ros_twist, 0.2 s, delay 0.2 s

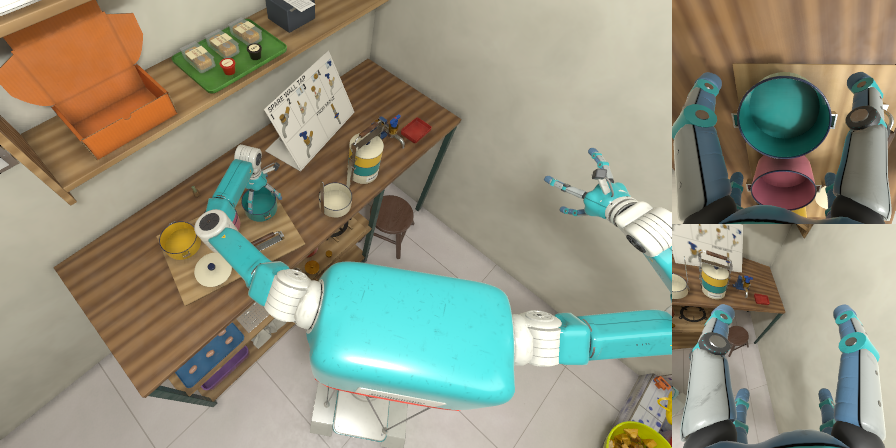R 368 -333 577, 84 21 -50, 17 -98 -12, 126, tips 0 -73 123, 72 0 123, 0 72 123, -72 0 123. L 495 532 109, 1 1 -100, -7 -100 -1, 126, tips 0 83 117, 83 0 117, 0 -83 118, -82 0 117. Base. Camera -210 153 1252, 48 6 -87, 16 -99 3

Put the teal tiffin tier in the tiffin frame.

right_twist: {linear: {x: 0.000, y: 0.000, z: 0.000}, angular: {x: 0.00, y: 0.00, z: 0.00}}
right_gripper: {position: 0.126}
right_thumb: {thumb_x: 0.000, thumb_y: 0.000, thumb_z: 0.000}
right_index: {index_x: 0.000, index_y: 0.000, index_z: 0.000}
right_middle: {middle_x: 0.000, middle_y: 0.000, middle_z: 0.000}
right_ring: {ring_x: 0.000, ring_y: 0.000, ring_z: 0.000}
left_twist: {linear: {x: -0.011, y: 0.004, z: -0.042}, angular: {x: 0.00, y: 0.00, z: 0.00}}
left_gripper: {position: 0.126}
left_thumb: {thumb_x: 0.000, thumb_y: 0.000, thumb_z: 0.000}
left_index: {index_x: 0.000, index_y: 0.000, index_z: 0.000}
left_middle: {middle_x: 0.000, middle_y: 0.000, middle_z: 0.000}
left_ring: {ring_x: 0.000, ring_y: 0.000, ring_z: 0.000}
cmd_vel: {linear: {x: 0.000, y: 0.000}, angular: {z: 0.00}}
